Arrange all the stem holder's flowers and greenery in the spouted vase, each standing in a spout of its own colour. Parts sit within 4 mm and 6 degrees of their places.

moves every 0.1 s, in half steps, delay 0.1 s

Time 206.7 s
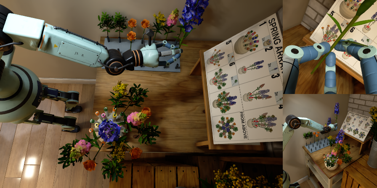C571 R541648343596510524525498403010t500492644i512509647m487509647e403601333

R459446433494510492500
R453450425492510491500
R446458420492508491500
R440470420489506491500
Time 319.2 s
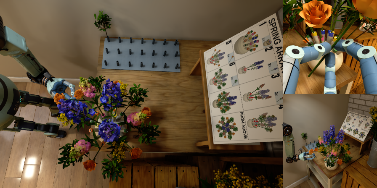C571 R433693305576482438448540425009t500494644i512509648m486509647e387617339

R502480397510520487500
R507476400508518488500
R510474406505514491500
R512476422505508493500
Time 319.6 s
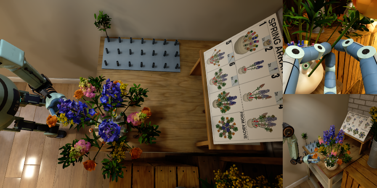C571 R434688282566480427443549434009t500494644i512509648m486509647e386614326

R513484444503504495500
R511492467
R507498486500502500500
hold
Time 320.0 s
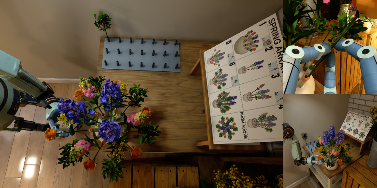C571 R436686274563479426442551436009t500494644i512509648m486509647e385612321

hold
hold
R504504502499500498500
R508506504497502497500
R509508505496502498500
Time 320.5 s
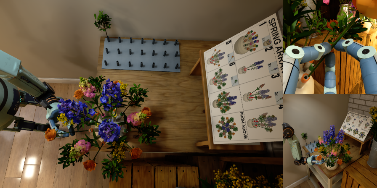C571 R437686274563478425442551436009t500494644i512509648m486509647e386614321

R507508505496502498500
R505508503
R507506502
R507508502
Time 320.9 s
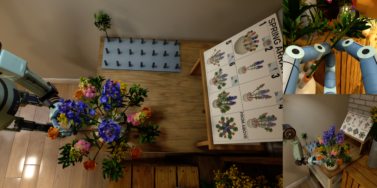C571 R438688275562476425442551436009t500494644i512509648m486509647e388617322

R506510500
R506510500
R507508502
R507508502
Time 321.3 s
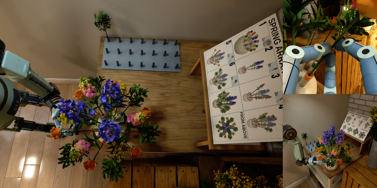C571 R440690275562476425442551436009t500494644i512509648m486509647e390619322

R506508500
R506508500
R507508502
R507508502
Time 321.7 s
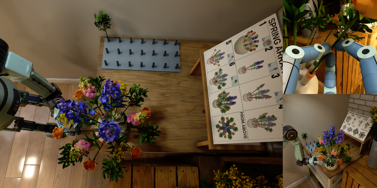C571 R441691276562476425442551436009t500494644i512509648m486509647e391620322

R507508502
R504510502
R504510502
R507508502
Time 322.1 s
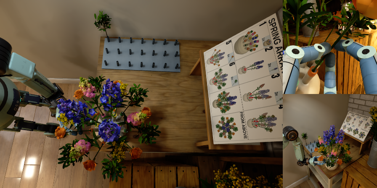C571 R442693276562476425442551436009t500494644i512509648m486509647e393622323

R507508502
R507508502
R506508500
R506510500
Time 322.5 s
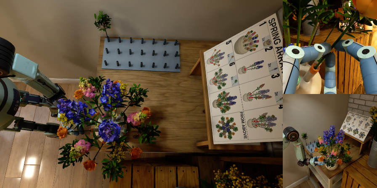C571 R444695276562476425442551436009t500494644i512509648m486509647e394624323

R507510502
R507508502
R506508500
R500500500
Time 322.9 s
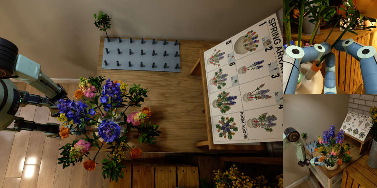C571 R445697277562476425442551436009t500494644i512509648m487509646e395626323

hold
hold
hold
hold
R500500500
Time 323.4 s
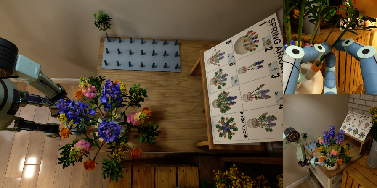C571 R445697277562476425442551436009t500494644i512509648m487509646e395626323

Rt500507496i497494498m500499500
Rt500502499i499498499
R499502498t500499500i501500500m499500500
Rt500497500i503501500m497501500
hold
